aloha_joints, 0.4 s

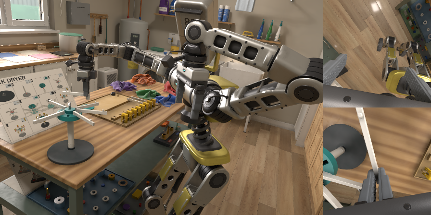R joints 104 47 -94 92 -80 96 61, 475 -242 240, -1 0 -100, -28 -96 0, 7. L joints 26 124 21 131 -34 101 -136, 199 277 388, 0 0 -100, 0 -100 0, 110. Torso joints 410. Base. Camera 478 857 631, -31 -88 -37, -95 29 11
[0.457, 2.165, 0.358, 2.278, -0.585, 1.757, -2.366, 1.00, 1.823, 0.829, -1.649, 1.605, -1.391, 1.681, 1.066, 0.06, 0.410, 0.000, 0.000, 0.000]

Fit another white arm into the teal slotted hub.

[0.457, 2.164, 0.358, 2.279, -0.585, 1.757, -2.366, 1.00, 1.800, 0.475, -1.626, 1.201, -1.398, 1.690, 0.919, 0.00, 0.410, 0.000, 0.000, 0.000]
